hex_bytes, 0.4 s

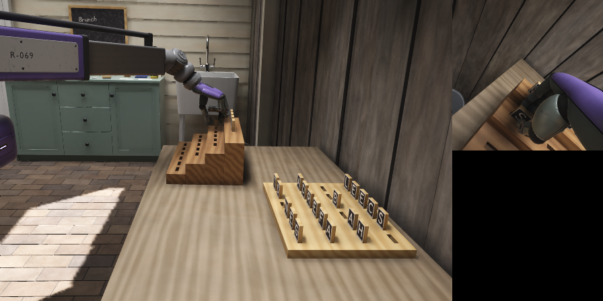R -30 258 1229, 12 99 2, 98 -12 13, 19, tips 13 30 122, 21 64 122, 4 64 123, -9 31 78, -18 32 70. Base. Camera 382, 1 29 96, 100 -3 0

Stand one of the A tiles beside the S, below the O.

7FF8077EA800800800C8D81B7F180082781580D825822801800800800800800800800800800
